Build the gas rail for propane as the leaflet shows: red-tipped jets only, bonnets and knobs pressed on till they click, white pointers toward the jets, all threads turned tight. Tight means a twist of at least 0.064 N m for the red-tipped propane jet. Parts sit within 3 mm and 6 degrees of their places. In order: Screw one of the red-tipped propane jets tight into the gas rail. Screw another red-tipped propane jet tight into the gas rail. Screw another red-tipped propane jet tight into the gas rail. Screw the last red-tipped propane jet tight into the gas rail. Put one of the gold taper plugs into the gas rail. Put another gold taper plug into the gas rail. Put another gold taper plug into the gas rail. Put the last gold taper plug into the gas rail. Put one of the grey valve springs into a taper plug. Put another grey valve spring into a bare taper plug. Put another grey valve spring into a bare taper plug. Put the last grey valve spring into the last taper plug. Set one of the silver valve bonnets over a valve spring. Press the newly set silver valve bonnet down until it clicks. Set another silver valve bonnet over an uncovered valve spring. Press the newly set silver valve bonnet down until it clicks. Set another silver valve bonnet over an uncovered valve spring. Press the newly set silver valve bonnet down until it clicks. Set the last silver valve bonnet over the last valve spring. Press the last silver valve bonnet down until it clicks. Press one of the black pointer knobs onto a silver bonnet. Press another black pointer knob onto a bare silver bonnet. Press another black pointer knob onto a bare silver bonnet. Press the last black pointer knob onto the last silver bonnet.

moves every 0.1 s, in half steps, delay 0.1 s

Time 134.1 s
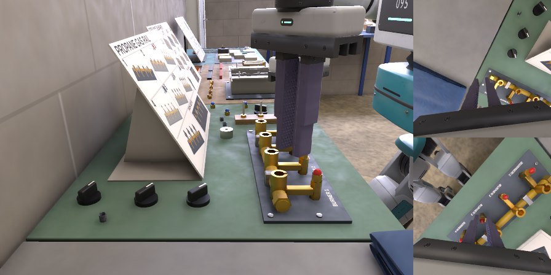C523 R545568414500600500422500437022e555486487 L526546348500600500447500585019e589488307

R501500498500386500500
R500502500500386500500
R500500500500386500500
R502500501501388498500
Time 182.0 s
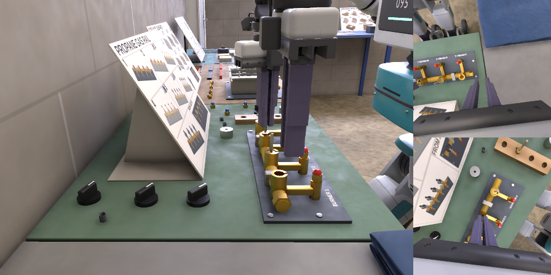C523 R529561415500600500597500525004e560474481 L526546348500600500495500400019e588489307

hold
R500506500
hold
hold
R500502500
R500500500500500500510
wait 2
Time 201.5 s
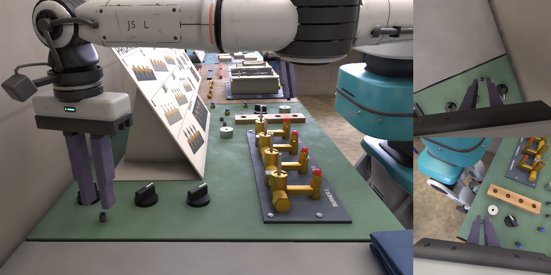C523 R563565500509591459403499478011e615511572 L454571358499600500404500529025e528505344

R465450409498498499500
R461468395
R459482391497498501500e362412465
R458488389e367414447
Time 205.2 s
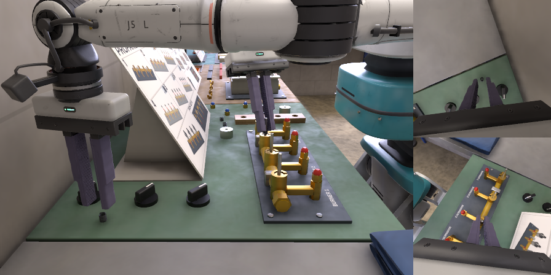C523 R529564413511591459404500473011e533480511 L454571358499600500404500529025e528505344

hold
hold
R500500500500498500510 L499500502
R500498500 L499504502499500497500
R500480500 L501520503
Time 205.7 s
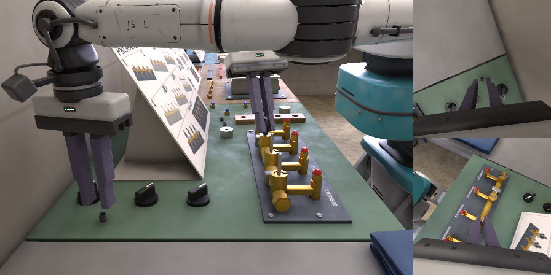C523 R529564413512591460404500472011e533481511 L454571358500600500404500529025e528505344

R498460504 L502536501
R492454523504492502500 L501534498
R484456546508482502500 L501522498502500501475
R472472573512472504500e512494532 L500510500
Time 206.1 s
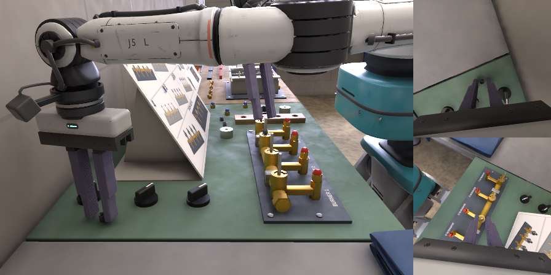C523 R528556416513592462405499468021e534478514 L454577358501600500404501529025e528508346

R466492593515464506504
R461500602516460509500
R462500604516460509500
R462500604517460511500
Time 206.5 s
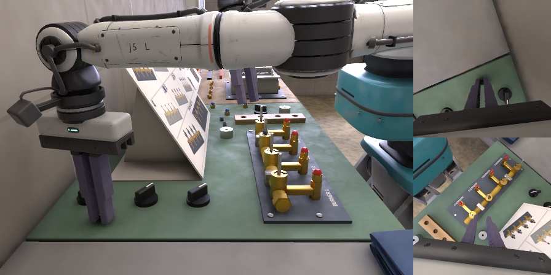C523 R521553437516596475418499443025e537479522 L454578358501600500404500529011e528508345

R462502604516460513500e517496536
R460502603513460514500e520496538
R461506602513460514500e521502541
R464524596512462516500e519512540
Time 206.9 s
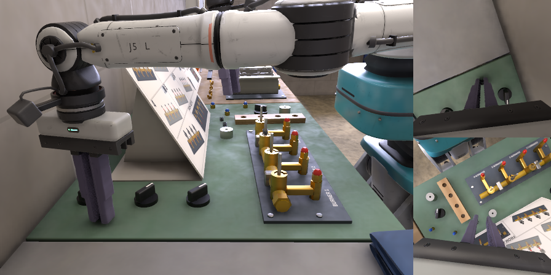C523 R513554460512599489439499421025e541479531 L454578358500600500404500529011e528508345

R470546586510462515500e518518539
R478562561509464514500
R486566534507470513500
R494554515504480509500
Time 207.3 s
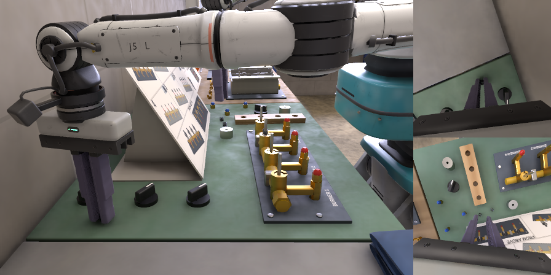C523 R507564476504600498463500407025e545483540 L454578358500600500404500529011e528508345

R497536505502488505500
R500516500501494503500
R500504500
hold
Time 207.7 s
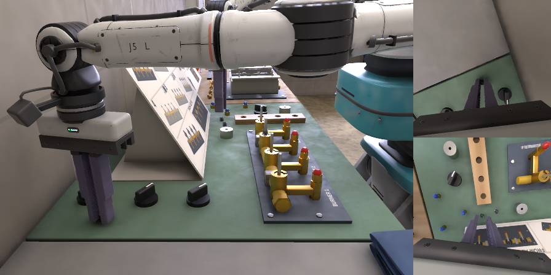C523 R507571478500600500471500404025e544487541 L454578358500600500404500529011e528508345

hold
L508482502
L520462504
L548454508500502500500
Re500500500 L575456513e544476422
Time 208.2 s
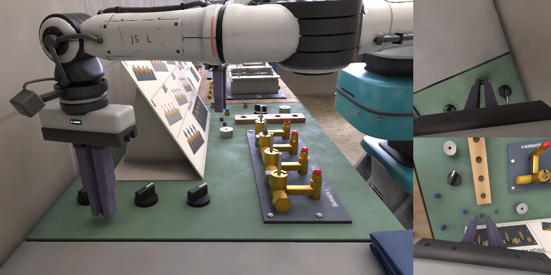C523 R507571478500600500471500404025e544487541 L456574359500600500404500529011e529507342

L593460516501502498500
L606464518
L612466520502502496500
L612466520
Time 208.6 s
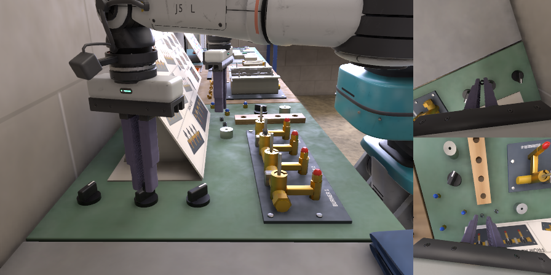C523 R507571478500600500471500404025e544487541 L476565362499600499405499531011e541503324

L612466520500502496500e551488455
L611466521499504497500e551486459
L611466521e548490465
L609466520502502496500e546492470
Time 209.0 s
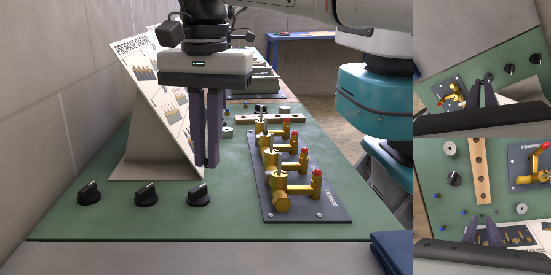C523 R507571478500600500471500404025e544487541 L500558366499600499406499533011e553500313

L598470516e536492479
L583476515500502496500e530490482
L562482511e519492490
L539488507
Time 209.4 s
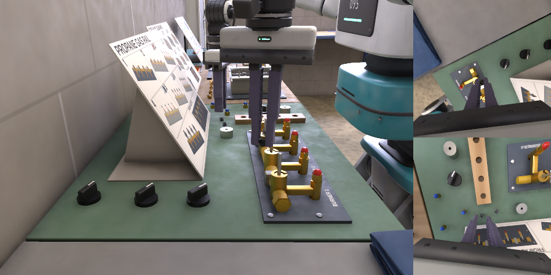C523 R507571478500600500471500404025e544487541 L524551369499600499406499534011e563498307

L518494505
hold
hold
L500500500
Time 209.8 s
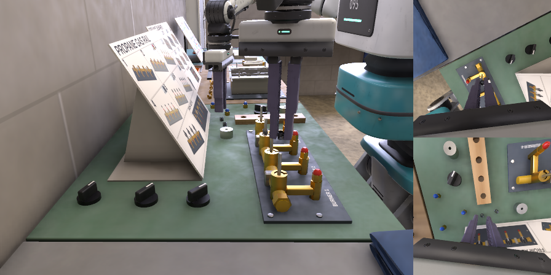C523 R507571478500600500471500404025e544487541 L527549370500600500406501534011e563498306

hold
hold
L499510497
L500518496502502501500
L500520496
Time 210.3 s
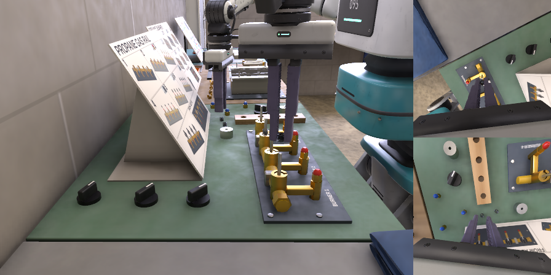C523 R507571478500600500471500404025e544487541 L527551370501600500406501534011e564498306

L501520498
L500518500
L500516500
L500514500
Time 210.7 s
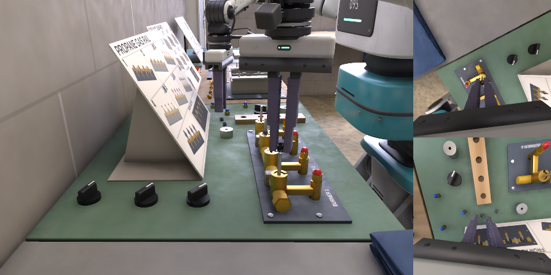C523 R507571478500600500471500404025e544487541 L527555369500600500406500535011e565500305

L500514500
L498516499
L500518500
L500524500
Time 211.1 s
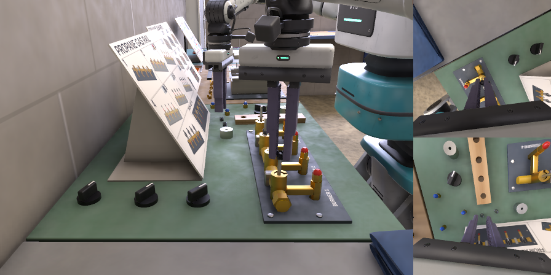C523 R507571478500600500471500404025e544487541 L527559369500600500406500535011e565502305

L500528500
L500524500
L500520500
L500512500
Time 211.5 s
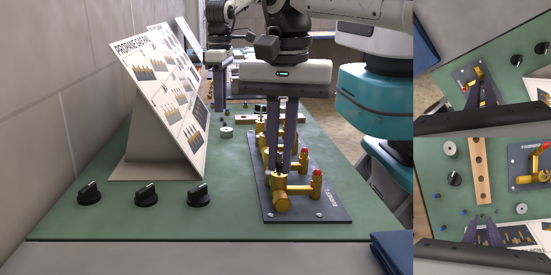C523 R507571478500600500471500404025e544487541 L527564369500600500406500535011e566503305

L500506500
hold
hold
R503502499 L500500500500500500510
R503506499502502501500 L500496500
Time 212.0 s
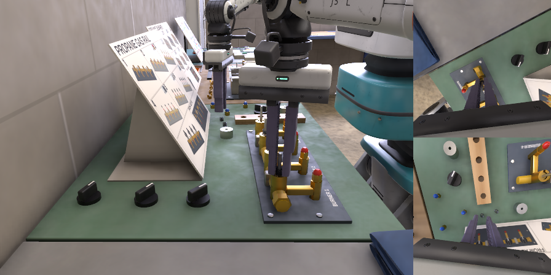C523 R507571478500600500471500404025e544487541 L527565369500600500406500535011e566504305

R503522499 L500478500
R503536499500500500500 L499456506500500500514
R502532501 L494442528
R502522501500500500475 L487436554e441470534
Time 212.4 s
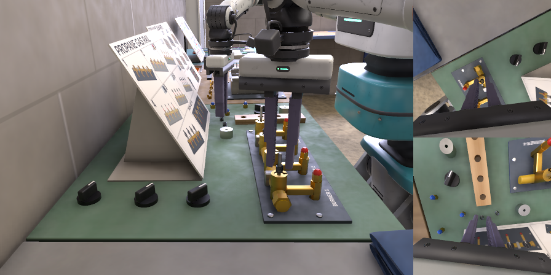C523 R507575477500600501470500405025e544488540 L527560370500600500406500535025e565502305

R500512500 L482444567e429466548
L483456570e435466549
L486470556e450478541
L492482536
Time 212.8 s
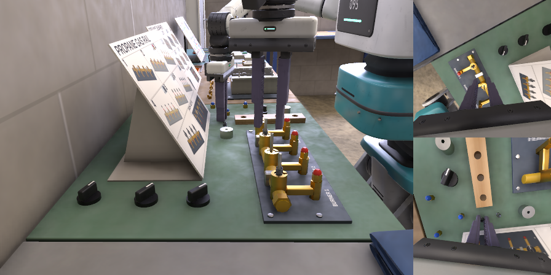C523 R507578477500600501470501405011e543490540 L524548383500600500406500535025e551495315

L496492516
hold
hold
L500500500
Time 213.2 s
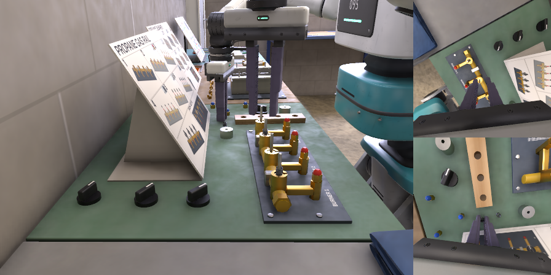C523 R507578477500600501470500405011e543490540 L523545388500600500406500535025e547494319

hold
hold
R503480495
R509460484500498500500
R522448459e495466479
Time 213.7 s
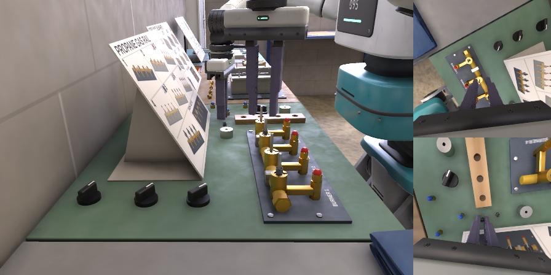C523 R508575477500600500470500404011e543489540 L523545388500600500406500535025e547494319

R537446436500498500500e488462464
R545444420500496500500e482462449 L500500500
R550448411e480464439
R552450408499498497500e481464433
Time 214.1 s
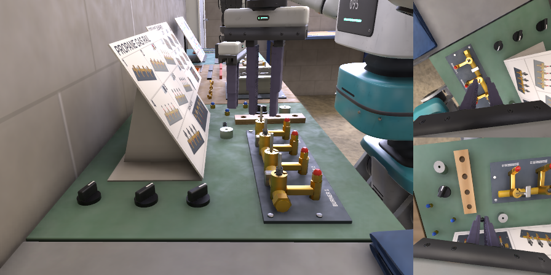C523 R516563462499600501473500404011e541481533 L523545388500600500406500535025e547494319

R551452409498496499500
R545456420
R540464433498498499500
R527476453
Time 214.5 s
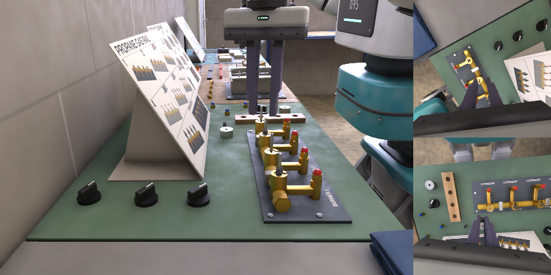C523 R526553443499600501474500403010e537474517 L523545388500600500406500535025e547494319

R516486470500498500500
R506492485
hold
R500500500
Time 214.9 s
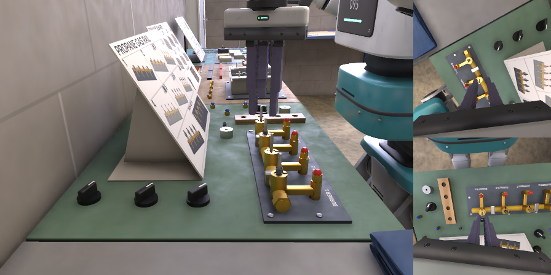C523 R529550437499600501475500403010e536471511 L523545388500600500406500535025e547494319

hold
hold
R502508501499500497500
R504516502
R502520501
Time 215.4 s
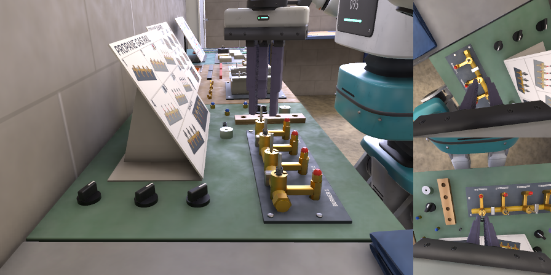C523 R530551437500600500475500403010e536472511 L523545388500600500406500535025e547494319

R502520501
R500518500
R500514500
R500512500
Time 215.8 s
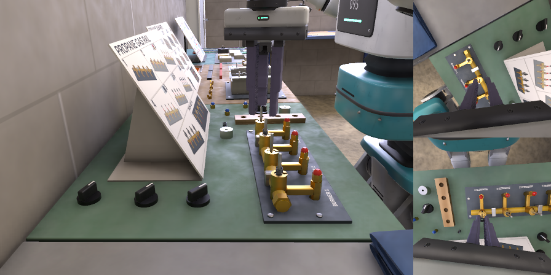C523 R530555437501600500475500403010e535474511 L523545388500600500406500535025e547494319

R500514500
R500516500
R500520500
R500524500e497504496
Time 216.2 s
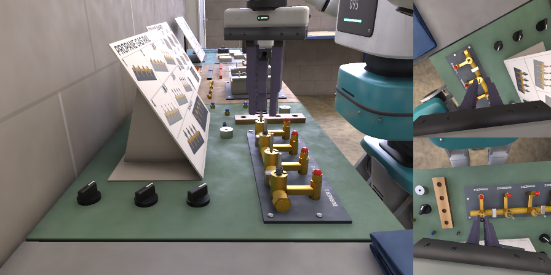C523 R530559437501600500475500403010e534476511 L523545388500600500406500535025e547494319

R500528500
R500524500
R500520500
R501512498
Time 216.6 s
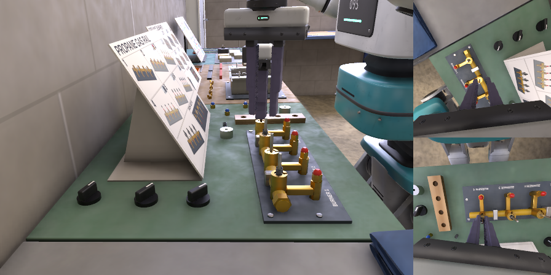C523 R530564437501600500475500403010e534477510 L523545388500600500406500535025e547494319

R500506500
hold
hold
R500502500500500500510
hold
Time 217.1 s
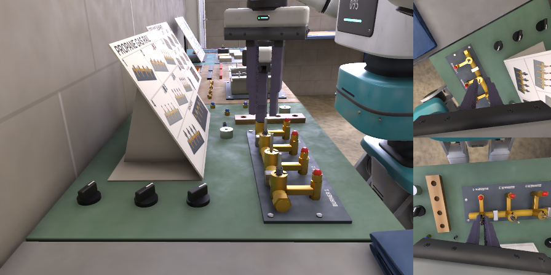C523 R530565437500600500475500403010e533478510 L523545388500600500406500535025e547494319

hold
hold
R500488500 L499504511
R500468500 L495510531500498500500
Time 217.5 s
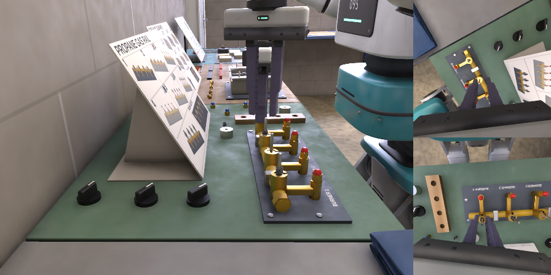C523 R530566437501600500475500403020e533478510 L523545388500600500406500535025e547494319

R498448512500498500500 L488518555
R497438535500496500500 L483526577
R496446566500494500526 L482532597499498502500
R496466596500492500500e538490593 L479534607e440500590
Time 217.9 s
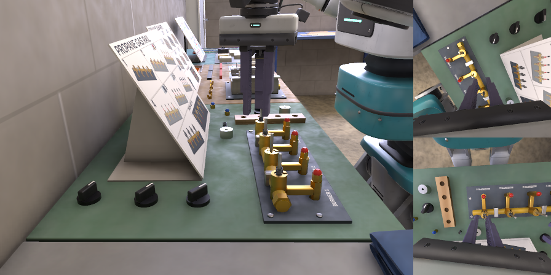C523 R530555441500600500477500403020e536474514 L521549400500600500406500534025e539494328

R496480614500492500500e547502607 L479536611502498501500e449502595
R494486617500490500500e554514606 L480536609
R494490617501490498500e561522601 L478536609502498501500
R494492617503490499500e566526592 L477536610
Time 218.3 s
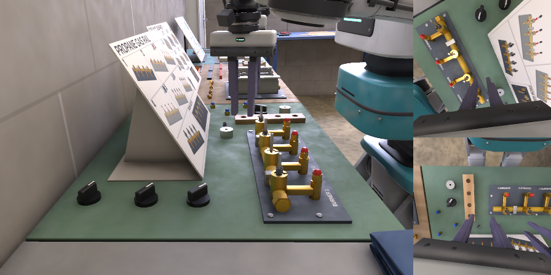C523 R529549467500600499485499401046e551476543 L516558427500600500405500533025e525496356

R494490617503490499500e571530584 L477536610502498501500
R494490617503490499500e574532574 L477534610
R495490611503492499500e574532565 L481532603501498503500
R495492597503494499500e566530551 L481530590501498503500
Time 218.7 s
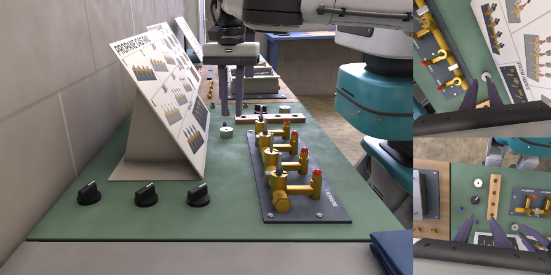C523 R528547490500600499491499400046e563482557 L512565448501600500405501531025e522499374

R496494575503494499500e548522533 L484524571
R496496550503496499500 L489514546504498502500
R496498528 L494506524
R498498512 L495502509
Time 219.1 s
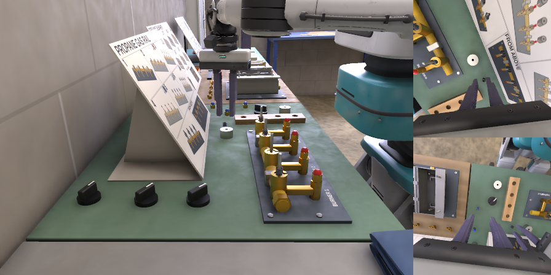C523 R528546506501600499496499400046e575487565 L509570464500600500405500530025e524502391

hold
L500500500500500500500
L500500500
hold
hold
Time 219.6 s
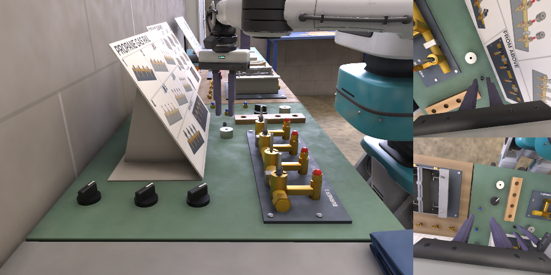C523 R528546508501600500496500400046e576487565 L509571465500600500405500530025e524502392

L500522500
L501542498
L501538498
L500522500
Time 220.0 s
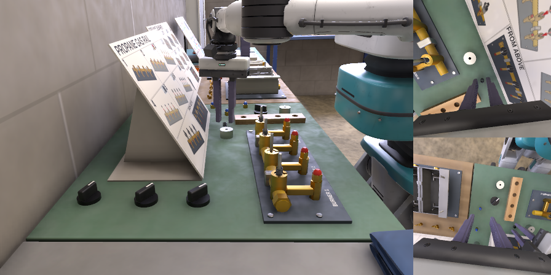C523 R528546508501600500495500400046e576487565 L509576465500600500405500530025e524504392

L500510500
hold
hold
L500500500500500500475
hold
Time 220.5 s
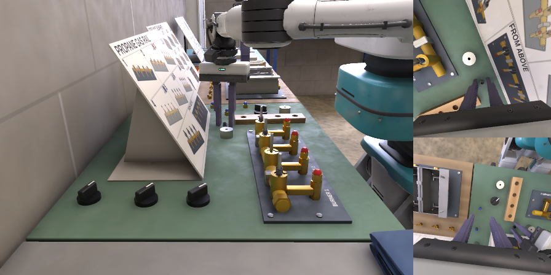C523 R528546508501600500495500400046e576487565 L509578465500600500405500530025e524506392

hold
hold
hold
hold
L501476498
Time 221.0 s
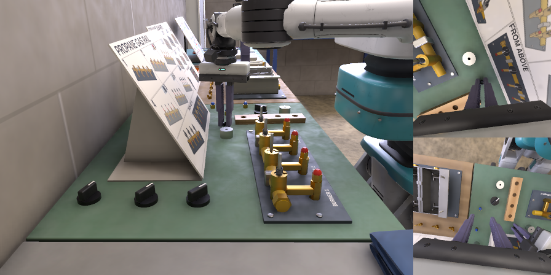C523 R528546508501600500495500400046e576487565 L509578465500600500405500530011e524506392

L502452492
L508430473500502500500e496456469
L514422449
L521434418
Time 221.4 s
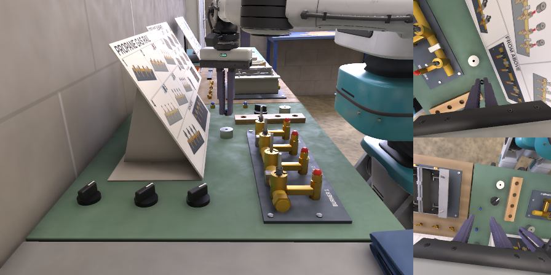C523 R528546508501600500495500400046e576487565 L511564459499600501405499531011e523498384

L529454395499502497500
L533470384
L533480379498502499500e518488382
L534482378496502498500
